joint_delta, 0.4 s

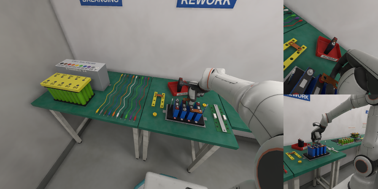R joints 4 -5 118 -8 36 -11, 586 -12 106, -3 0 -100, 100 -5 -3, 6, tips 24 47 154, 25 85 157, 9 64 89, -14 61 80, -31 59 72. Torso joints 353. Base. Camera 22 175 626, 72 16 -67, 22 -98 0

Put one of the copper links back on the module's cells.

R501506510511480501494t502506498i501494497m500500500r500500500l501500500
